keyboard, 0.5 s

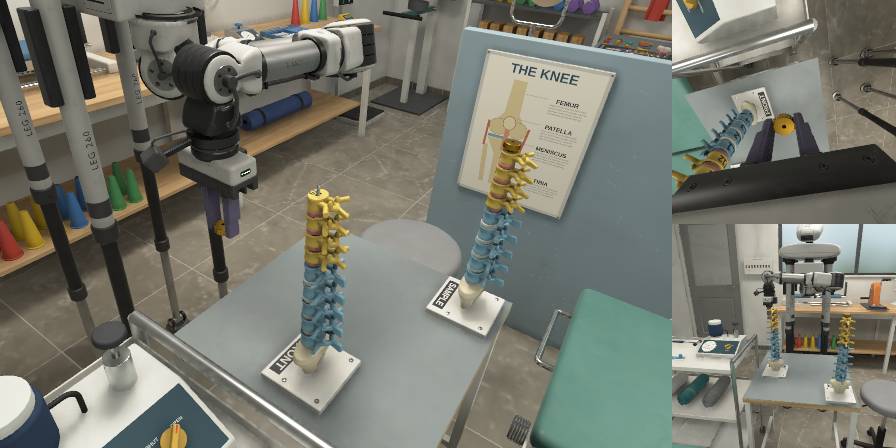R -149 396 576, 1 100 0, -81 1 59, 28. Base. Camera 1407, 3 56 83, 100 -5 0

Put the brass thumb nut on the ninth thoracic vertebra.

> d49 r106 s9 q20 x6
